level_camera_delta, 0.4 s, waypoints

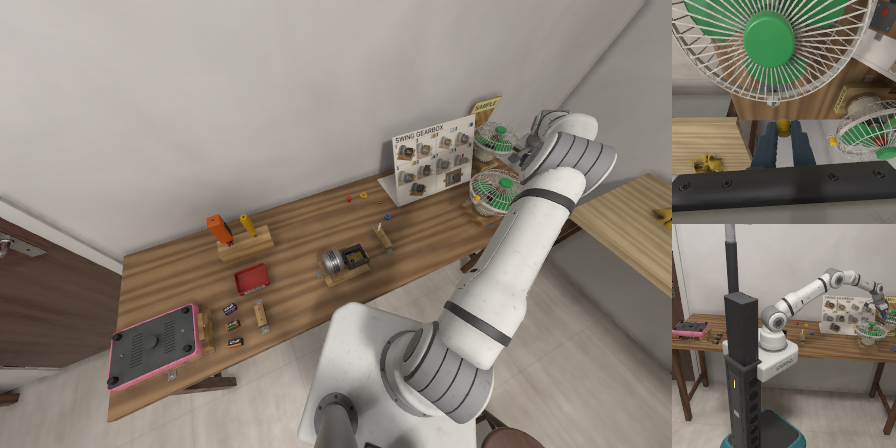R 701 559 645, 42 88 23, -50 1 87, 15. Base. Head 17 56. Camera 795, 0 82 57, 100 0 0

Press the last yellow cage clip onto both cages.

R543537502501507500485 B500500500
